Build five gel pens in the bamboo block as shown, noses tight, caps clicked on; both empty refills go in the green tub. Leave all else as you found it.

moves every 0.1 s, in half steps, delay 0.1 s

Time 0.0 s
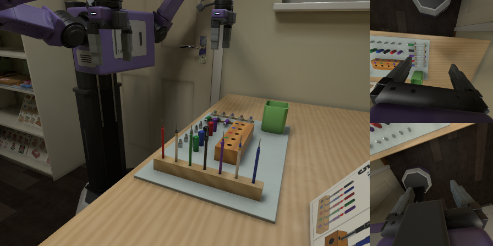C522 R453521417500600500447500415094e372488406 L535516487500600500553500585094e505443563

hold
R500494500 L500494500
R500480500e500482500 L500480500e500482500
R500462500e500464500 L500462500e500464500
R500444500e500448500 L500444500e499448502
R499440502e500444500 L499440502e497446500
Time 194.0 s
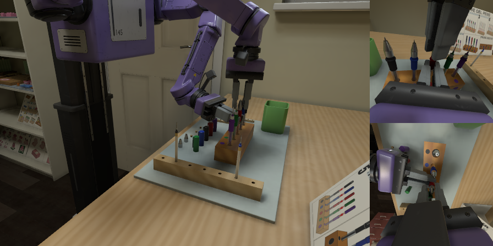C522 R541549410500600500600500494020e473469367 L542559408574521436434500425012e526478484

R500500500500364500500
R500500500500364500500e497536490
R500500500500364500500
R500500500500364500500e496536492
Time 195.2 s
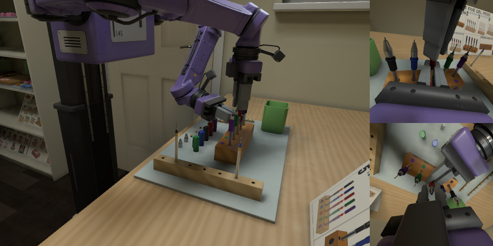C522 R541549410500600500475500597020e471482364 L542559408574521436434500425012e526478484

R500500500500500500480
hold
hold
hold
R500500500500506500500
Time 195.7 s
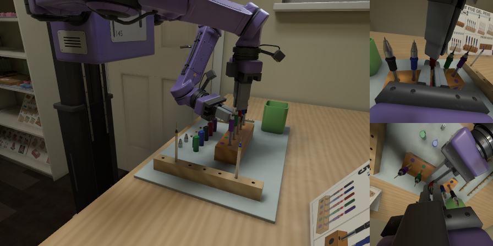C522 R541549410500600500475500597012e471482364 L542559408574521436434500425012e526478484

R500500500500542500500
R500500500500588500500e502484501
R500500500500622500500
R500500500500634500500
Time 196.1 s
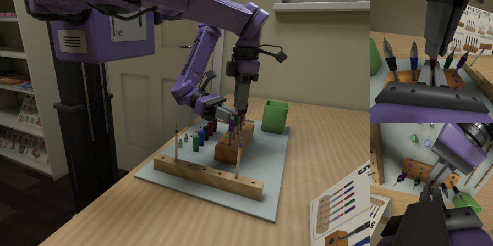C522 R541549410500600500507500600012e471481364 L542559408574521435434500425012e526478484

R499502502500636500500e504466508
R500500500500636500500
R500500500500636500500e503468510
R500500500500636500500
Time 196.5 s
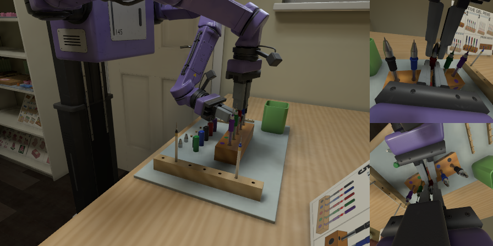C522 R541549410500600500579500562012e472475365 L542559408574521436434500425012e526478484

R500500500499636502500e505468513
R500500500499634502500
R500500500499636502500e504464518
R500500500500636500500
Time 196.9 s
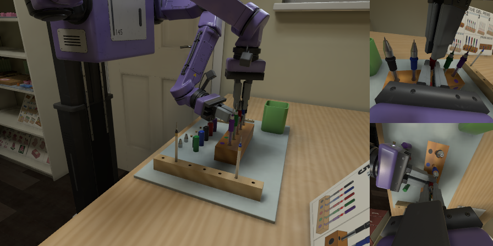C522 R541549410500600500599500484012e473469368 L542559408574521435434500425012e526478484

R500500500500636500500e503464520
R499500502500636500500
R499500502499636502500e505466523
R499500502499636502500
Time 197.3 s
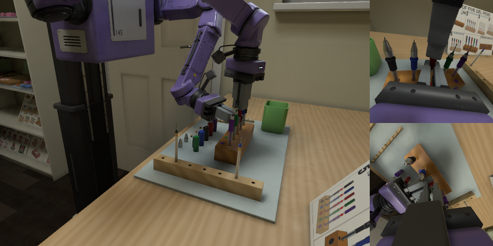C522 R541550410500600500554500416012e473462371 L542559408574521436434500425012e526478484

R500500500499634502500
R500500500500636500500e504462535
R499500502500636500500
R499500502500636500500e505466538
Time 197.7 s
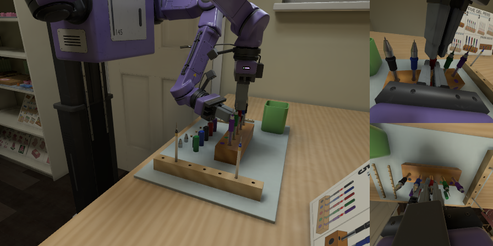C522 R541550410500600500474500403012e474455377 L542559408574521436434500425012e526478484

R499500502499634502500
R499500502499636502500e506468543
R499500502500636500500
R499500502500634500500
